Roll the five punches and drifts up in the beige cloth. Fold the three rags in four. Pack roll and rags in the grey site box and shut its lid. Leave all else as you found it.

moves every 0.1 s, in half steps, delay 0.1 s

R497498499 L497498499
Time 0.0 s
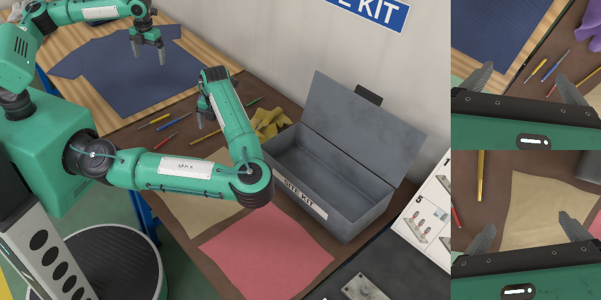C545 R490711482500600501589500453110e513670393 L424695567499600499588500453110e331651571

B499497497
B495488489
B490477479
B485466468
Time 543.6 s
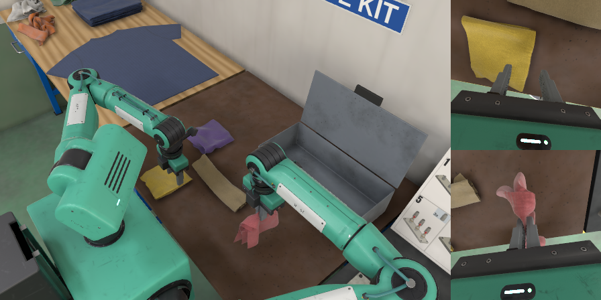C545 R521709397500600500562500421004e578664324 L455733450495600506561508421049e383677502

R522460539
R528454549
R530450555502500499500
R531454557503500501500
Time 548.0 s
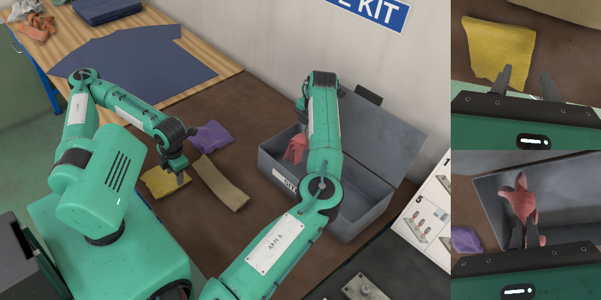C545 R561709474493599508562511422004e549667378 L455733450495600506561508421049e383677502

R500546494
R502540493
R510532481501500502500
R520524469503500503500
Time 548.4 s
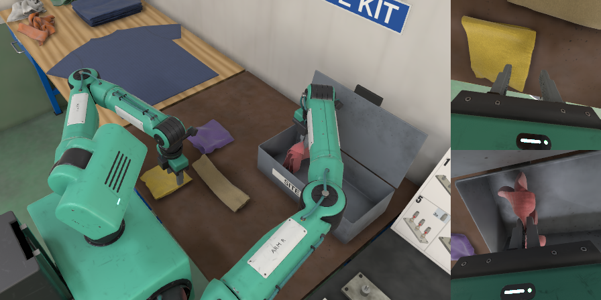C545 R562719473493599508562511422004e552672376 L455733450495600506561508421049e383677502

R529520459506500504500
R536518454
R534518456504500505500
R527520459504500505500
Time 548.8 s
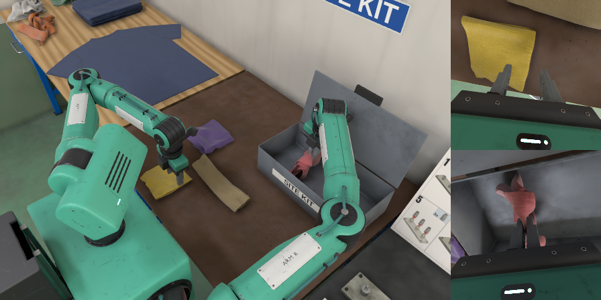C545 R568724464491599512561515422004e560676367 L455733450495600506561508421049e383677502

R527520459504500505500
R528520461506500504500
R528520463506500504500
R527520464504500505500
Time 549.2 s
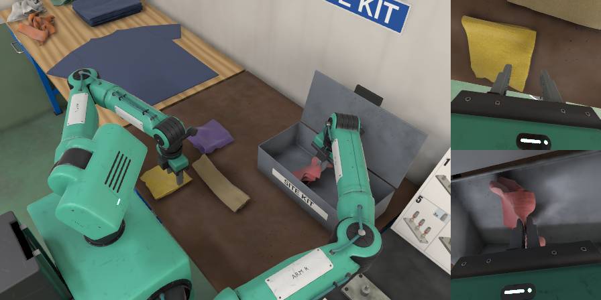C545 R575730455488598516561520423004e568681354 L455733450495600506561508421049e383677502

R526520462504500505500
R526522462506500504500
R530522460506500504500e517516457
R530522460507500506500e516514459
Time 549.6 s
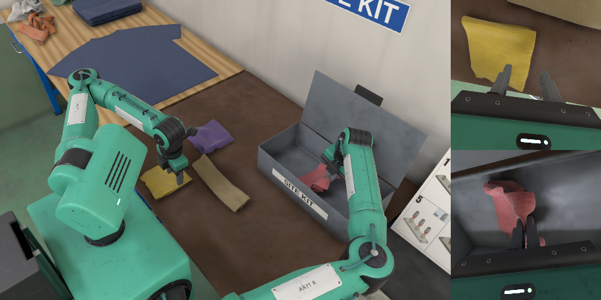C545 R581734448485597519560525424004e572685347 L455733450495600506561508421049e383677502

R525524464506500504500
R522522470505500502500
R519518473503500503500
R516518474503500503500
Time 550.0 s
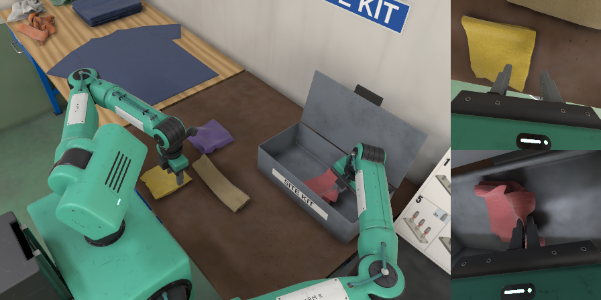C545 R587740441482596523559529425004e575688338 L455733450495600506561508421049e383677502

R513516480
R511510485
hold
R500500496
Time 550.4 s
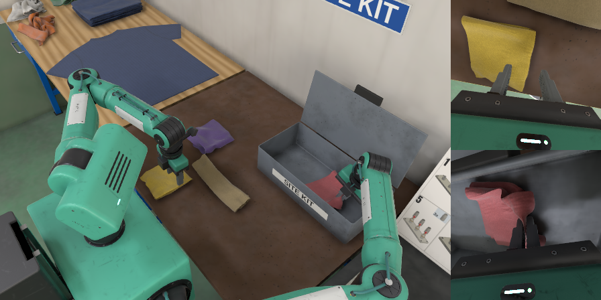C545 R589743438481595524559531425004e576690334 L455733450495600506561508421049e383677502

hold
hold
R499498498500500500510
R499498498500502500514
R501496497
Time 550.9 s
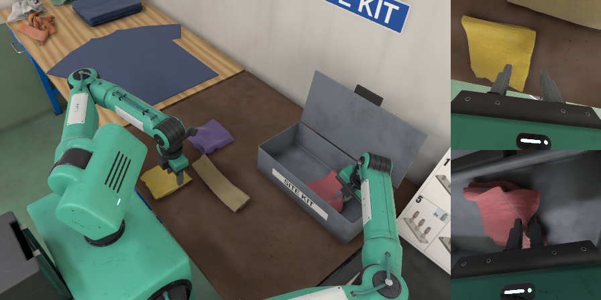C545 R589743437481595524559530425018e576690333 L455733450495600506561508421049e383677502

R502496495499500498509
R502496495497500499500
R502496495497500497500
R505494491493500494500
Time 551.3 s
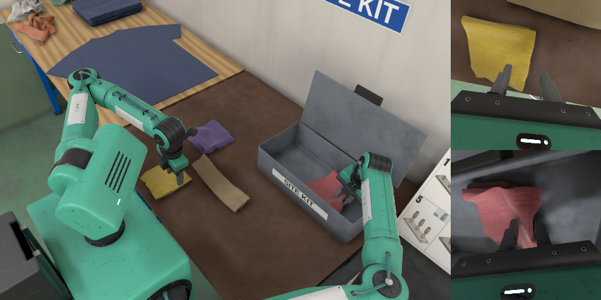C545 R590743437482596523558529424027e576690333 L455733450495600506561508421049e383677502

R509492486490500491503
R515490479484500487500
R516488474479500485500
R512482480482500486500
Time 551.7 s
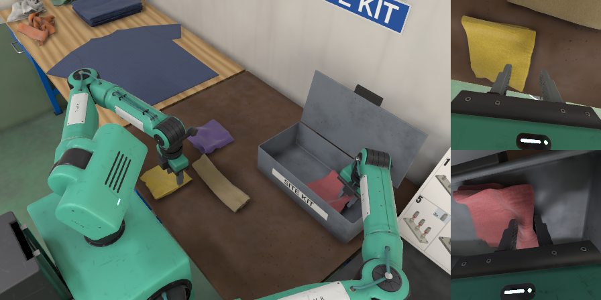C545 R593741433491599511560514422030e576685336 L455733450495600506561508421049e383677502

R506476489487500488500
R500462496490500491500
R495448498491500495500
R493438498494500496500
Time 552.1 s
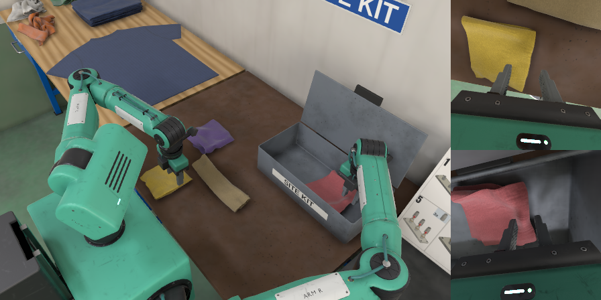C545 R594735432498600503561504421030e575681338 L455733450495600506561508421049e383677502

R491432499497500497500
R490432497
R490436495500500500507
R486438493
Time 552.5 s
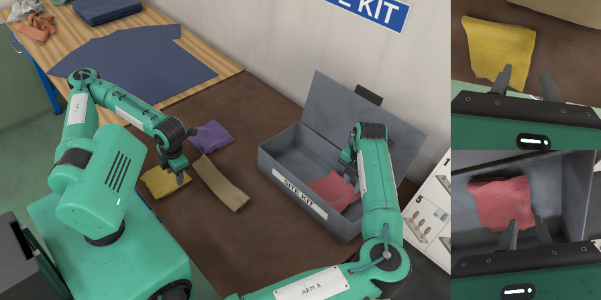C545 R592721432500600501561501421030e575673340 L455733450495600506561508421049e383677502

R484440493500500500509
R486452493
R489464494
R496482495
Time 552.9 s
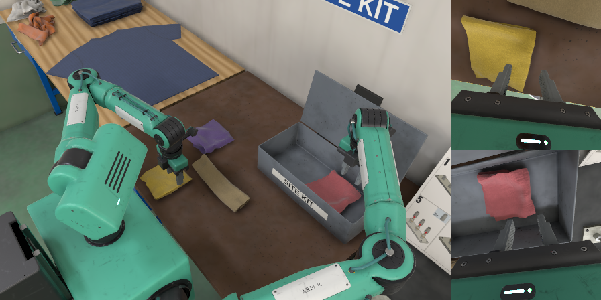C545 R589709431500600501561501421040e574668339 L455733450495600506561508421049e383677502

R499494498
R499498498
hold
R498498494 L499498496500500500503
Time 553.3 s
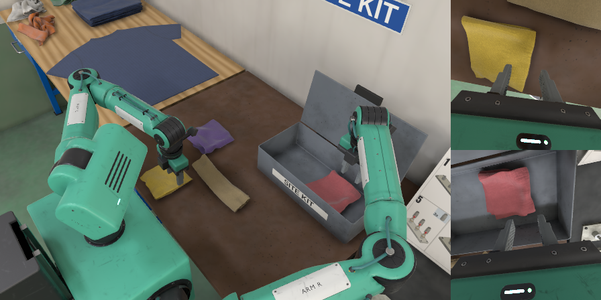C545 R589708431500600501561501421040e574666339 L455733450495600506561508421049e383677502

R493496488500506500500 L497500499
R487494477500512500505 L497502499
R476490462499522498500 L496506500
R470488452499530498509 L494510500499500498500
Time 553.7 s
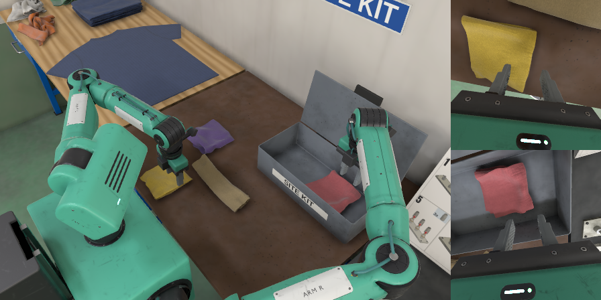C545 R586707427500600500556500417040e575666336 L454734450495600506561508421052e382677501

R464488446500534500500 L492510501
R460492447498534501505 L492510501499498498503
R461496451498534501500 L494512502
R461500455499532503505e506494461 L496512501
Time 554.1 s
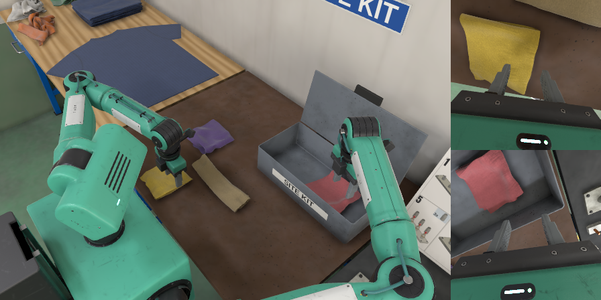C545 R578705416501600500532500405054e578665325 L453736451496600505562507422055e379679501

R458502454501534502500 L496510501
R458502454500536500506 L496508500
R456502455500536500500 L497510499
R457504457498534501505 L498510501
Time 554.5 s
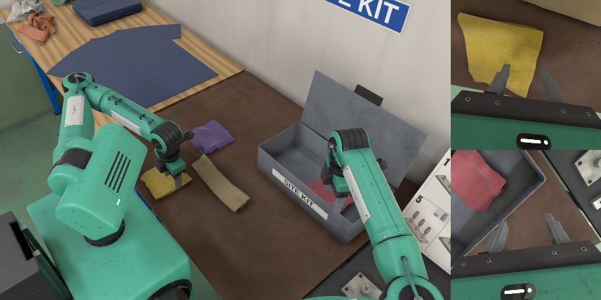C545 R569706407500600500506500400065e579664316 L452739452496600505562507422055e377680500

R458506459498534501500 L498510501
R457506463500534500504 L497510499
R461506466500534500500 L497508499
R462506468501534502504 L497508499
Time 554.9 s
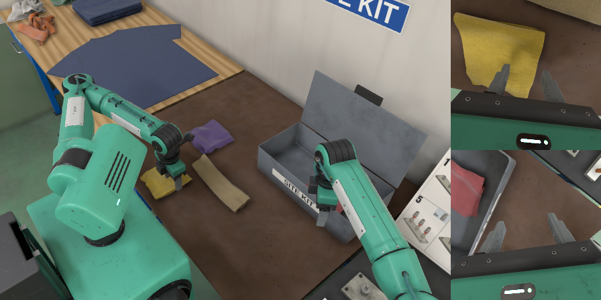C545 R560708398501600500480500402074e579665309 L452742452496600505562507422055e377681500

R462508468501534502500 L499510498
R462510468498534501504 L499510496
R462510470498536501500 L499510496
R465510471500534500500e498492484 L499510498
